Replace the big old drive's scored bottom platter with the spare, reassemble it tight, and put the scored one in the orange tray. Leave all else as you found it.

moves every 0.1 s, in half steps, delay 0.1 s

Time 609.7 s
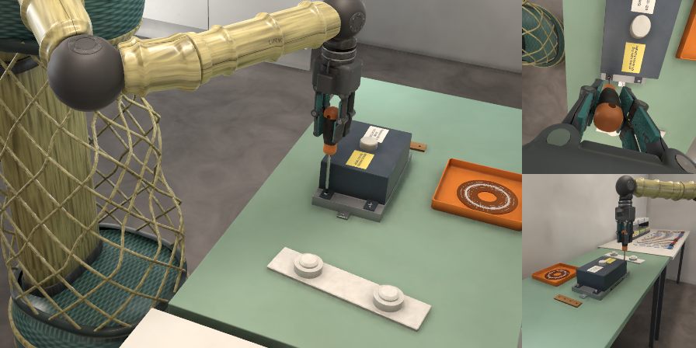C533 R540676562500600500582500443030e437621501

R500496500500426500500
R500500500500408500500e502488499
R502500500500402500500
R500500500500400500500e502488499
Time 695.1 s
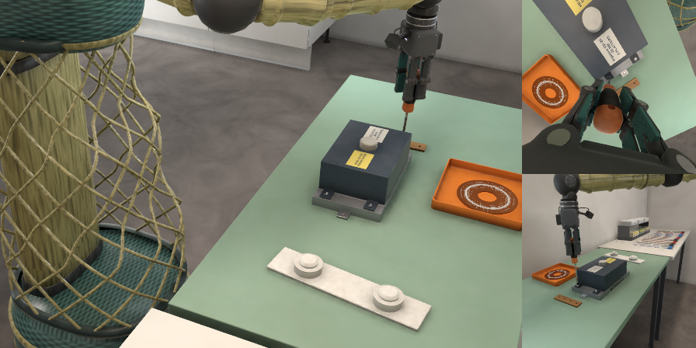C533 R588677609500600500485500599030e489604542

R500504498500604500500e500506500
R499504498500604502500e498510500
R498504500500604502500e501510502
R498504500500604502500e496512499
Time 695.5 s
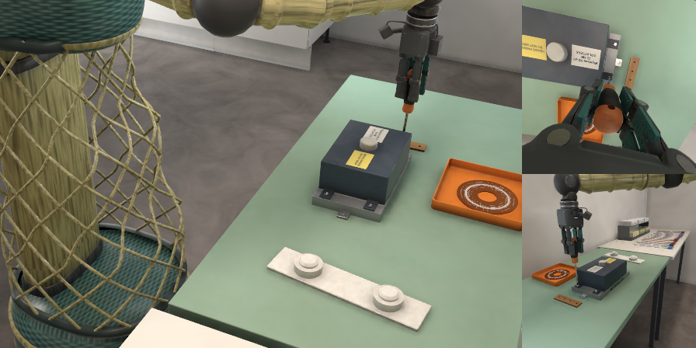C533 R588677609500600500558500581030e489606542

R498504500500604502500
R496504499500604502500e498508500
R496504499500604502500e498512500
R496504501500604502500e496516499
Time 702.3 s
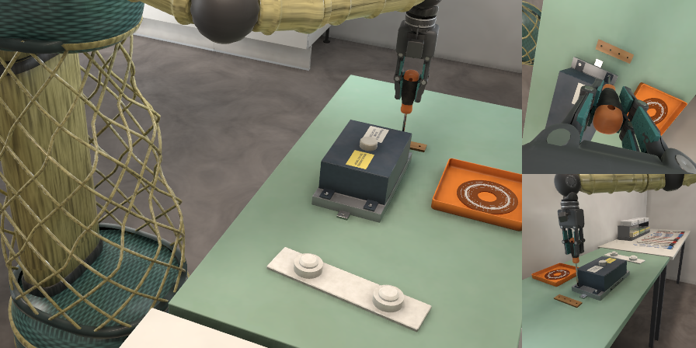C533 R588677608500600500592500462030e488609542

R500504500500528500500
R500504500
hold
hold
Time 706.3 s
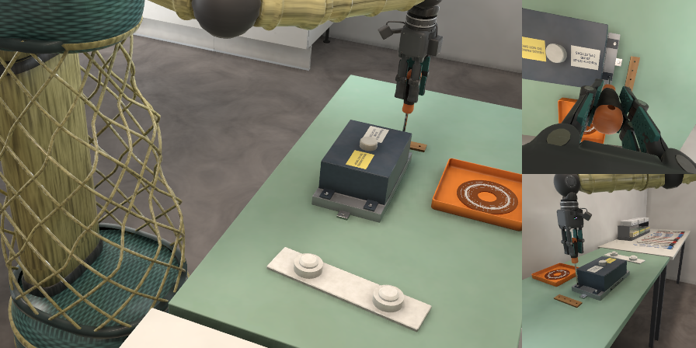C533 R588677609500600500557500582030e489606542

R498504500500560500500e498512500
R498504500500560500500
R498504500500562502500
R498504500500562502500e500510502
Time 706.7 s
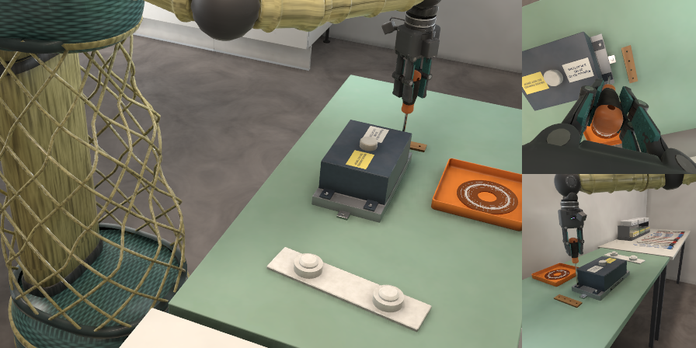C533 R588677608501600500586500551030e488607542

R498504500500562502500
R498504500501560502500
R498504500501544502500
R500504500
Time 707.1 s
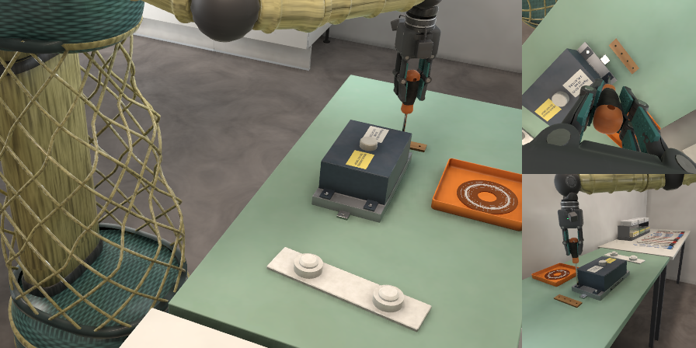C533 R588677608500600500599500513030e488608542

Re500510502
hold
hold
R500502500500496500500
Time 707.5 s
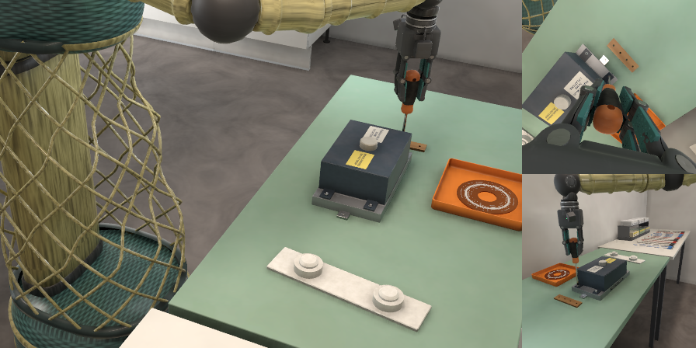C533 R588677608500600500600500509030e488609542

R500498502500488500500
R500486502500484500500
R498474501498478500500
R493476502498456500500e499486496
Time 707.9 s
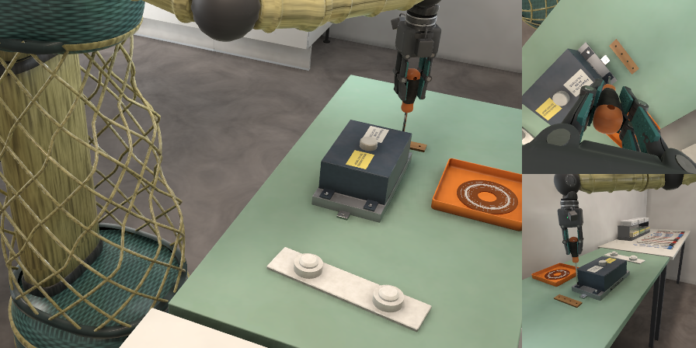C533 R588676608500600500598500519030e488608542

R491488504498430500500e497496495
R490496506498412500500e494494492
R490496506498404500500e496490493
R488496507496400499500e496490493
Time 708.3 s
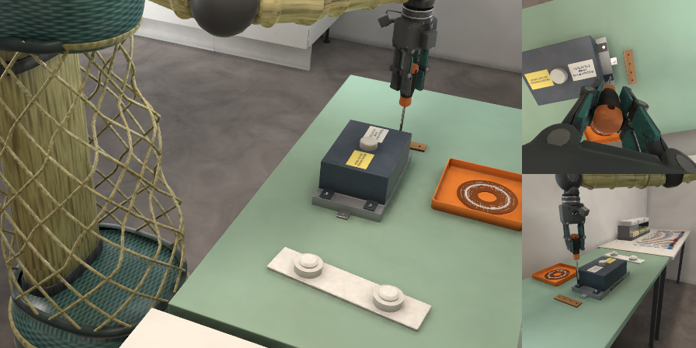C533 R586673609501600499573500568030e488605541

R486496507496398499500e494486490
R486496507496398499500e494488490
R488498505496398499500e494488490
R486498507496398501500e496490493
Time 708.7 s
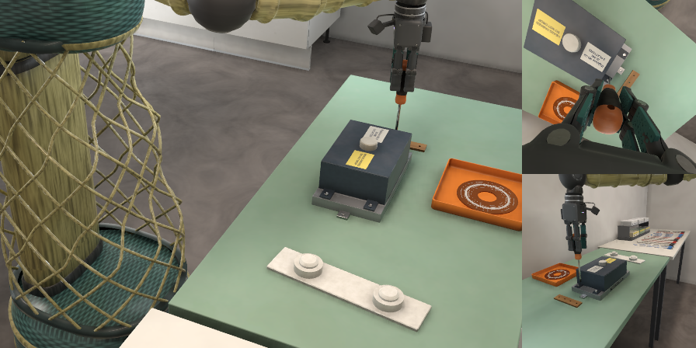C533 R583672611503600498505502600030e487603539

R485498509496400501500e496490493
R485498509496398501500e496488493
R485498509496398501500e496488493
R483496508496398501500e496490493
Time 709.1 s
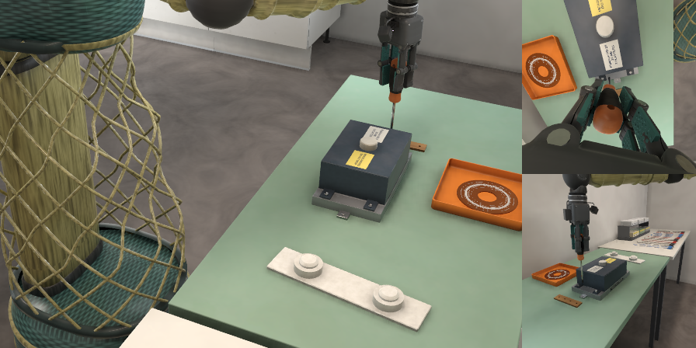C533 R580672612505600497434505575030e486600537

R482498508494398500500e492494490
R483498508496400501500e492492490
R482500508495400503500e497492495
R482498508495398503500e497492495
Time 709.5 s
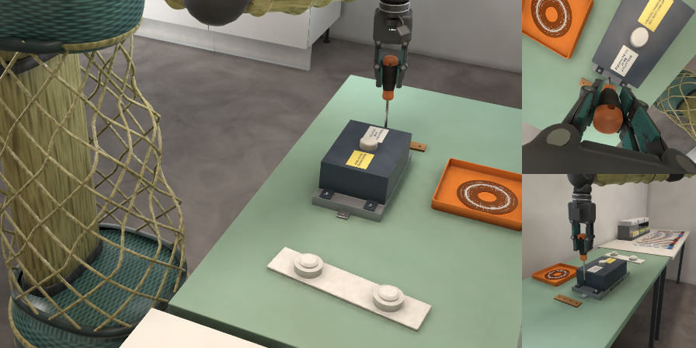C533 R576672614506600498400506508030e485598535

R481496510495400503500e497490495
R481496510495400503500e494492492
R481494510497400503500e494494492
R481496510497400503500e497490495
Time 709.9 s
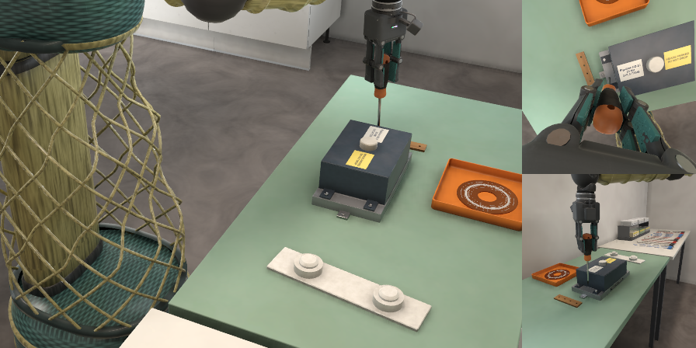C533 R572671616505600498423503437030e484597534

R482498508497402503500e499492498
R482496506499402504500e499494498
R482496506499402504500e499496498
R484498506499406504500e499496498
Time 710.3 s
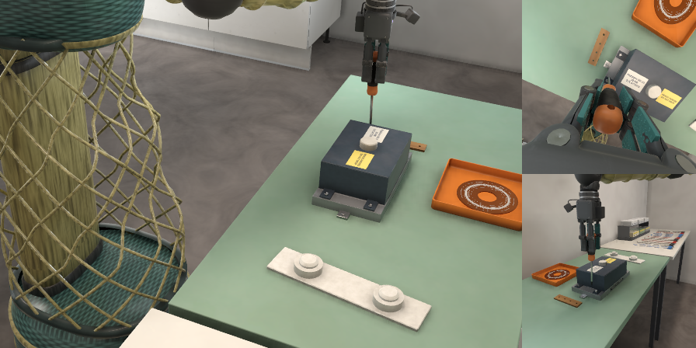C533 R568671617503600500486500401030e483595533

R486496505499416504500e499496498
R491496504499436504500e500498500
R493496502500458502500e500498500
R498498501500478500500
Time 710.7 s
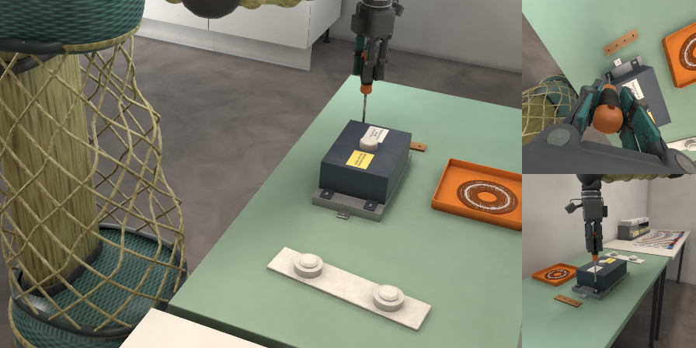C533 R565670618500600500541500409030e483594533

hold
hold
R501512502
R501524502
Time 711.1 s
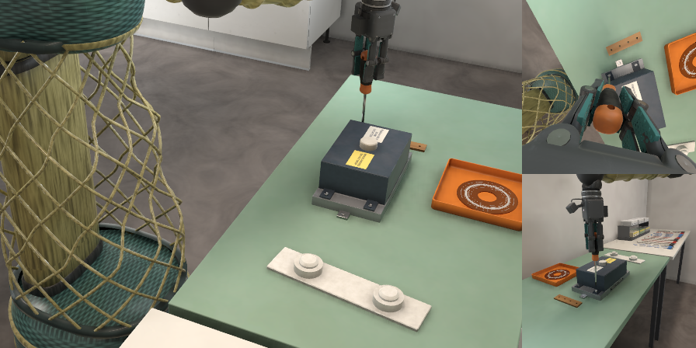C533 R565671618500600500547500412030e483594533

R500520502
hold
hold
hold
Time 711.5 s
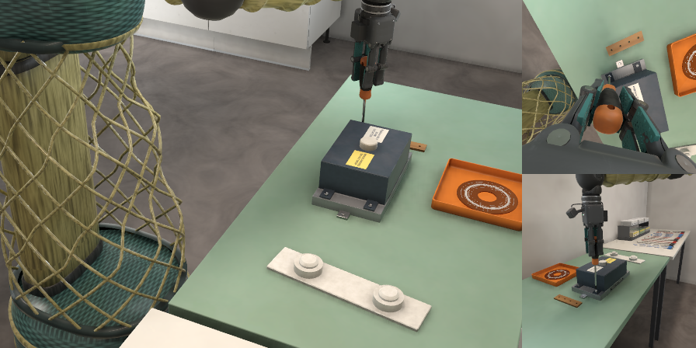C533 R565674619500600500547500412030e483595533

hold
R500504500
R500508500
R500510502
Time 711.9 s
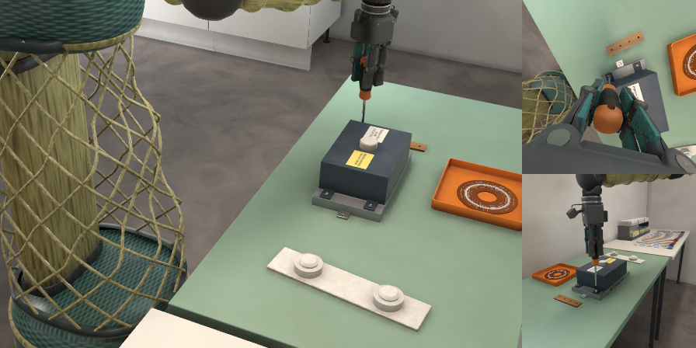C533 R565675618500600500547500412030e483595533

R500510502500502500500
R500508502e501512502
R500508500
R500500500
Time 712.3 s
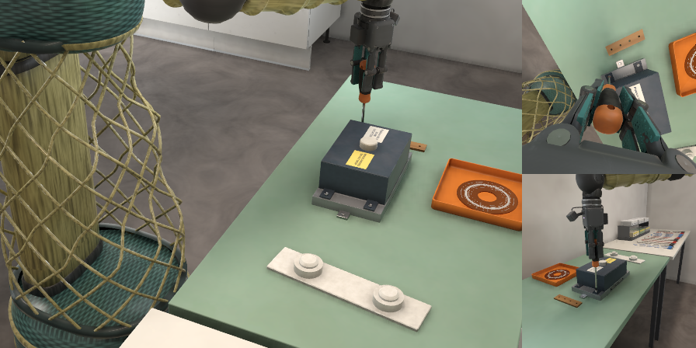C533 R565676619500600500546500411030e483597534

hold
hold
hold
hold
hold
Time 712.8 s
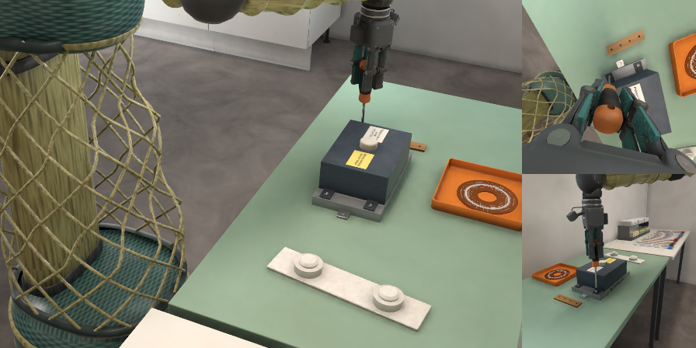C533 R565676619500600500546500411030e483597533

R500502500500490500500
R500502500498486500500
R500504500498510500500
R500504500500540500500
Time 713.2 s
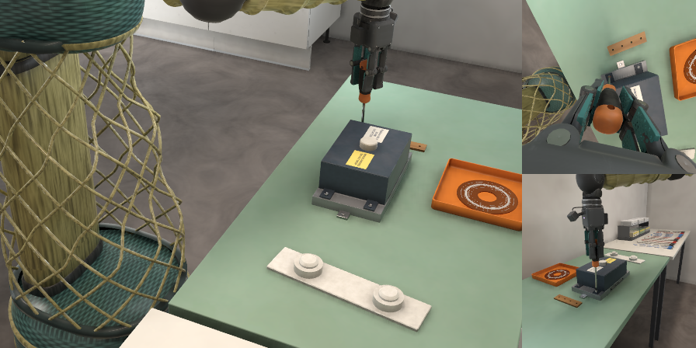C533 R565676619500600500550500413030e483596534

R500504500500570500500e500502500
R501504502500592500500e501510502
R501504502500602502500e501506502
R501504502500604502500e501504502
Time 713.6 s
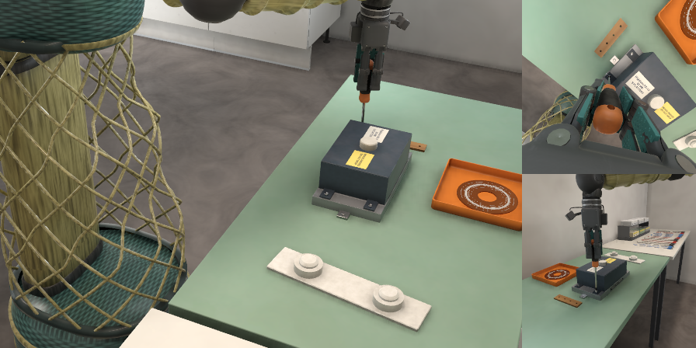C533 R565676619500600500496500400030e483597534

R500504502498604500500e501508502
R500504502498604500500e501508502
R500504500500606500500e500504500
R502504500500604502500e501506502
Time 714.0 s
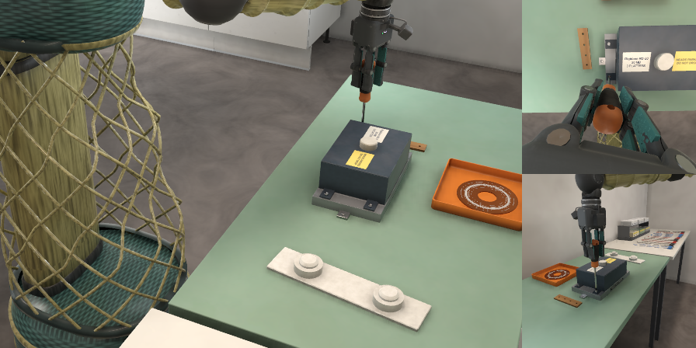C533 R566676619500600500426500432030e484598534

R502504500500604502500e501506502
R500504500500606502500e501508502
R500504500500604500500e497508497
R500504500500604500500e501508502
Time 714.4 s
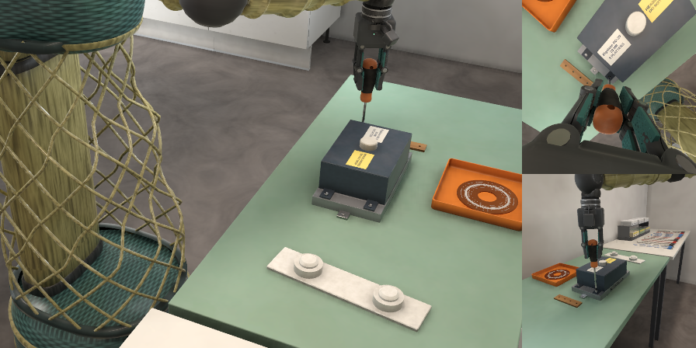C533 R566676619500600500400500504030e484598534

R500504500500606502500e501508502
R500504500500606502500e501508502
R500504500502604500500e500506500
R500504500502604500500e497510497
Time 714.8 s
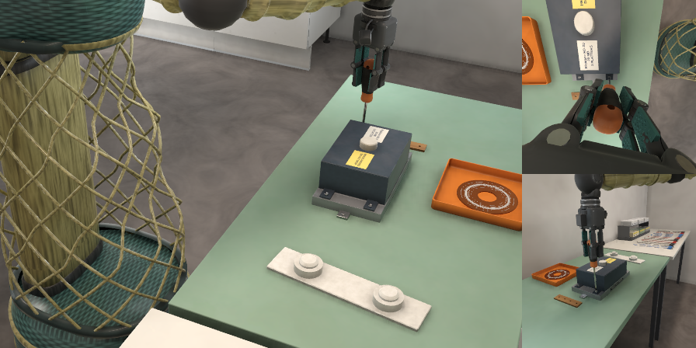C533 R566676619500600500432500573030e483600534

R500504500500604500500e498514500
R500504500500604500500
R500504500502606500500e497508497
R498504500502606500500e497512497
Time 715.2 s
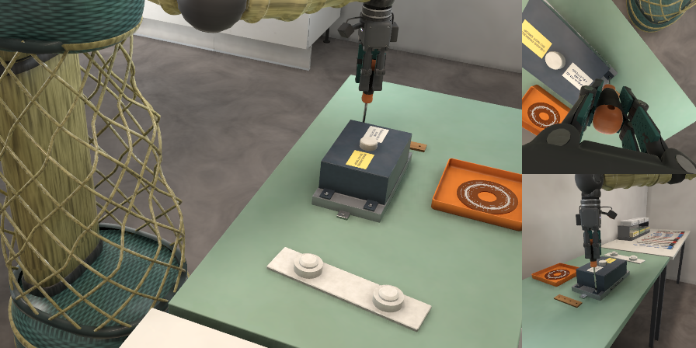C533 R566676619500600500503500600030e483601534

R498504500502604500500e497512497
R498504500502604500500e497512497
R498504500502604500500e498514500
R498504500502606500500e498514500
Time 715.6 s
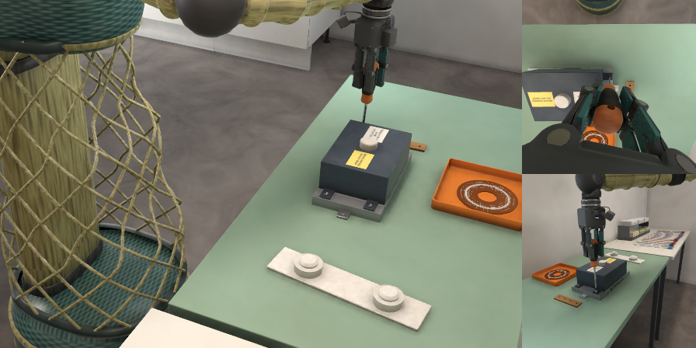C533 R566677618500600500573500568030e483602533

R498504500500604500500e498512500
R498504501500604500500e498512500
R498504501500604500500e495516497
R500504502502598500500
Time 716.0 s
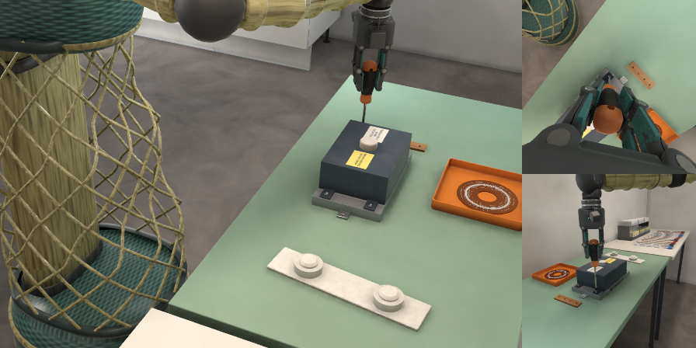C533 R566677618500600499600500497030e482605533

R500504500502562500500e498510500
hold
R500504500500504498500
hold
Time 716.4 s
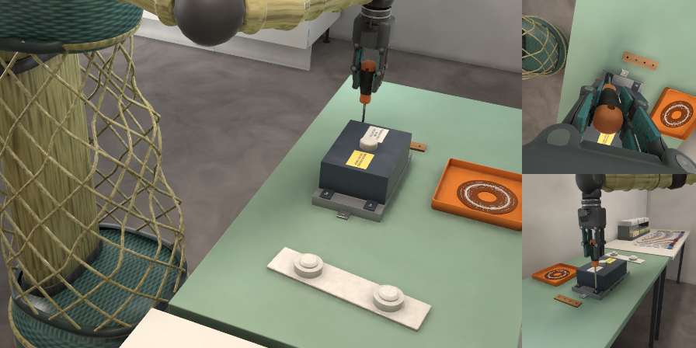C533 R566677618500600500592500461030e482606533

hold
R500498502
R500494500500494500500
R500494500500462500500e502492500
R502498500500426500500e499494498
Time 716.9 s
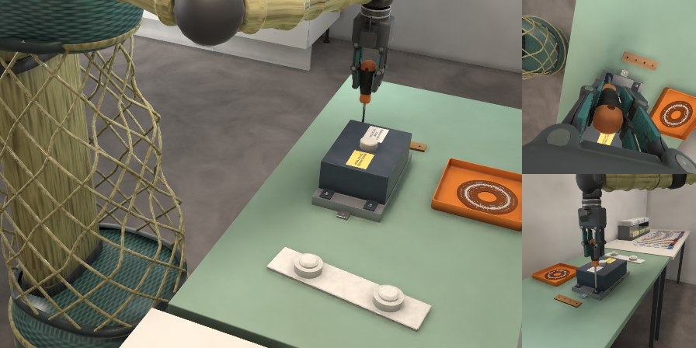C533 R566676618500600500593500463030e482606533

R502500500499408498500e503494503
R502498500498402500500e502488500
R502498500500400500500e502490500
R502498500500400500500e499492498
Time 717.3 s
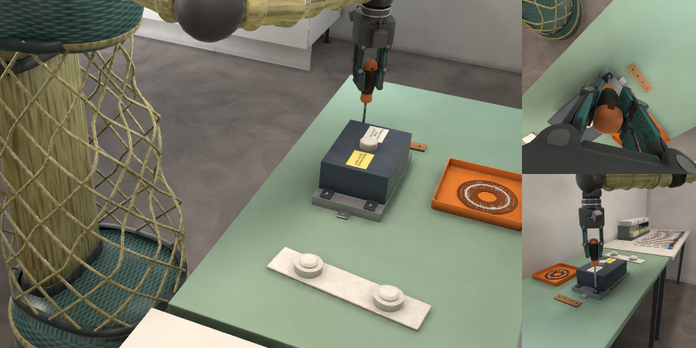C533 R566676618501600500597500525030e482604533

R501498502500400500500e503492503
R501500502500400500500e503492503
R500500502500400500500e503492503
R500500502500400500500e503492503
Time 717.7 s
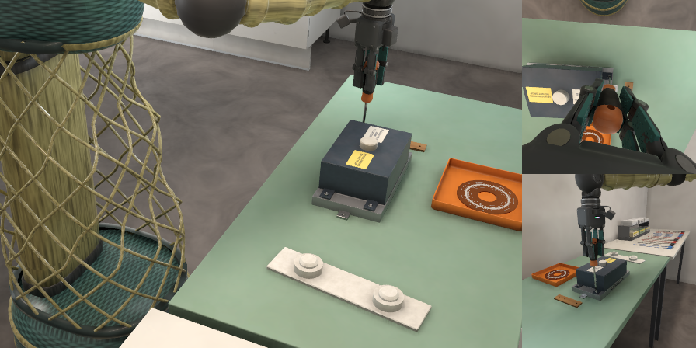C533 R566676618500600500553500585030e483602533

R500500502500398500500e503494503
R500498502500400500500e503494503
R499498504500400500500e500496500
R499498504500400498500
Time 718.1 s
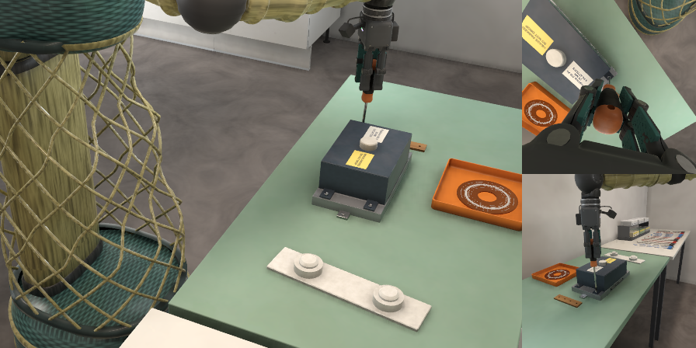C533 R566676619500600501479499598030e483601533

R500498502500400498500e503492503
R500500502500400500500e500498500
R498502501500400500500e503496503
R498500501500400500500e503494503
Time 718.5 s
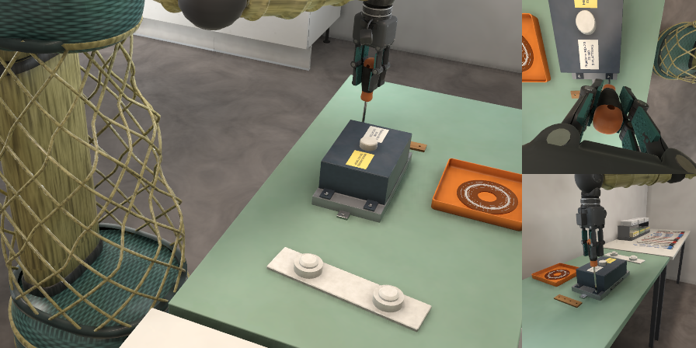C533 R566676619500600501418499557030e483600534

R498498501500400500500e500498500
R498498501500400500500e500496500
R498500501500400500500e500496500
R498500500498400500500e500496500
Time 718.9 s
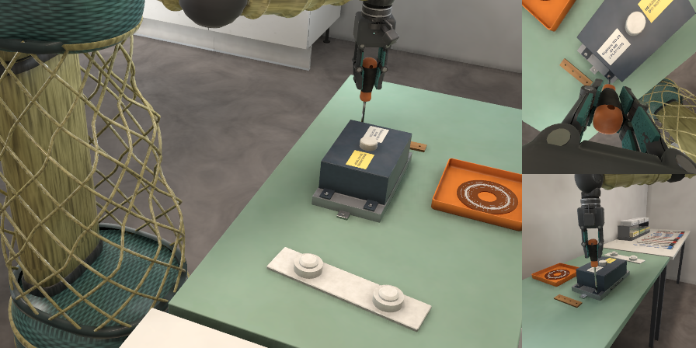C533 R566676619499600501401499484030e483598534

R498500500498400500500
R498498500500400500500e499492498
R498498500500404500500e500500500
R499504498500430500500
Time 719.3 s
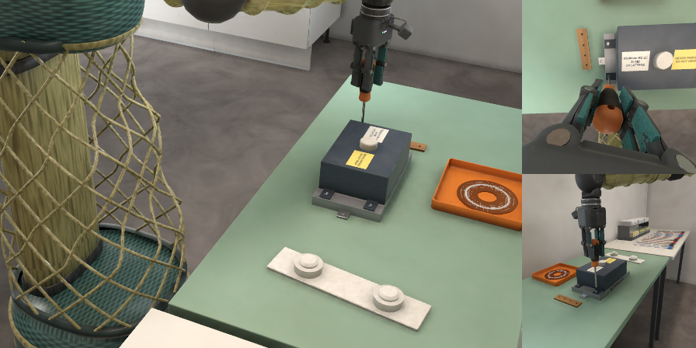C533 R565676619500600500439500421030e484597534

R500506498500466500500
R500506500500504500500
R500504502498536501500e501506502
R501504502500568502500
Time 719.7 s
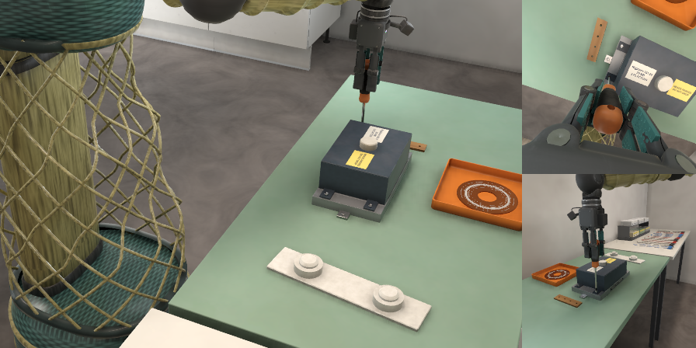C533 R565677619500600500465500406030e483597534

R502504500500592502500e501508502
R502504500500602500500e501510502
R500504502498604500500e497508497
R500504500500602500500e500506500
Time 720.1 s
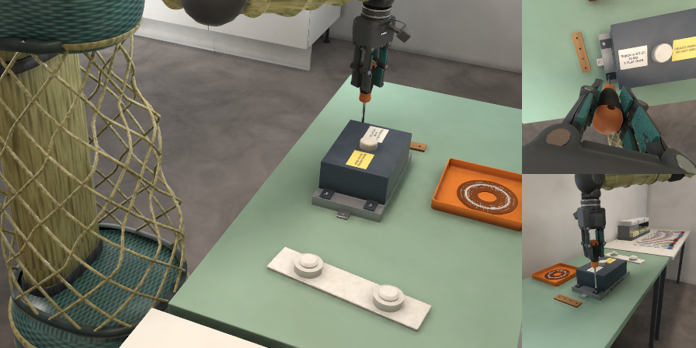C533 R566677619499600500417500444030e484598534

R502504500500602502500e501508502
R502504500500604502500e498510500
R500504500500604502500e501508502
R500504500500604500500e497508497
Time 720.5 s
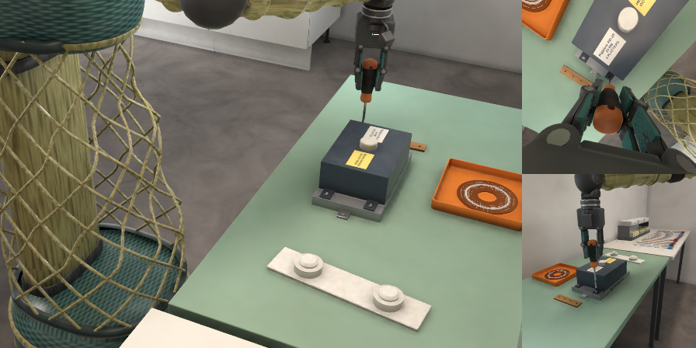C533 R566677619500600501401500517030e483599534

R500504500500604500500e497508497
R500504498500604502500e498510500
R500504498500604502500
R500504500500604500500e497508497
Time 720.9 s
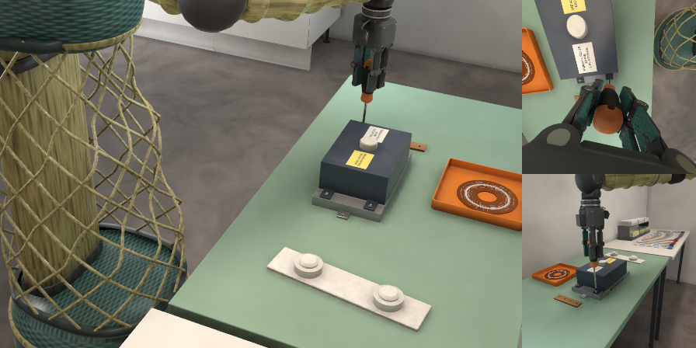C533 R566677619500600500441500581030e483601534

R500504500500604500500e497512497
R500504498502602500500e497512497
R500504498502604500500e497510497
R498504500500604500500e497508497
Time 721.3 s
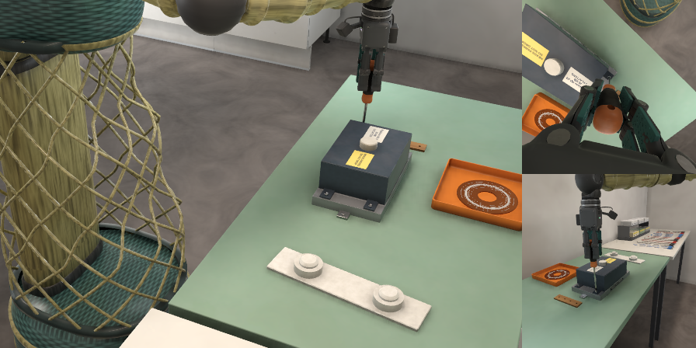C533 R566677619500600500514500599030e483602533

R498504500500604500500e498512500
R498504500502604500500e498514500
R498504500502604500500e498512500
R498504500502604500500e498514500
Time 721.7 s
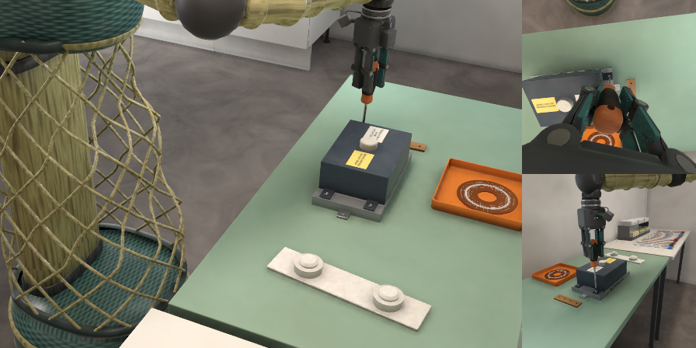C533 R566677618500600500579500561030e482604533

R498504501500604500500e495514497
R498504501500602500500e495514497
R498504501500598500500e495514497
R500504500502566500500
